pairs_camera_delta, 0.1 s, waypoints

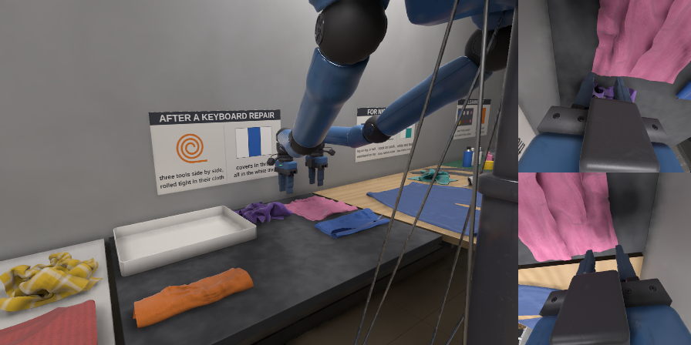R 264 45 1266, 4 98 20, -57 -15 81, 40. L 114 72 1164, 3 98 20, 54 15 -83, 38. Base. Camera 388, -4 -98 -20

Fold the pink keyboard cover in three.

R: position x=+0 y=+20 z=+5 rotation rx=+0.2 ry=+0.4 rz=+0.1 grip=-6 | L: position x=+0 y=+23 z=+6 rotation rx=+0.1 ry=+0.2 rz=+0.1 grip=-5 | base forward=+0 left=+0 turn_left=+0.0
